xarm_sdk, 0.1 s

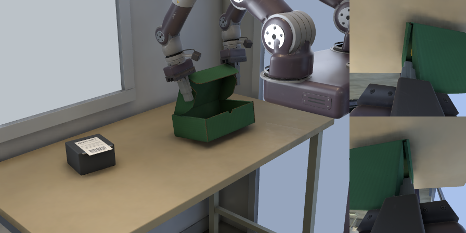R 463 -127 942, -26 15 -95, -4 -99 -14, 0. L 474 119 943, -28 -12 -95, -5 -99 14, 0. Base. Camera -543 1196 1426, 67 -66 -35, -71 -70 -3
right.set_servo_cartesian([462.6, -127.5, 942.1, -171.5, 15.3, -0.2])
right.set_gripper_position(0)
left.set_servo_cartesian([474.4, 118.7, 942.5, 171.4, 15.7, -5.0])
left.set_gripper_position(0)
base.move(0.0, 0.0, 0.0)

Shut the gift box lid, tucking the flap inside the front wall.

right.set_servo_cartesian([439.2, -126.3, 931.6, -171.6, 15.4, -0.2])
left.set_servo_cartesian([450.6, 119.5, 931.4, 171.7, 15.7, -5.0])
base.move(-0.1, -0.1, 0.0)
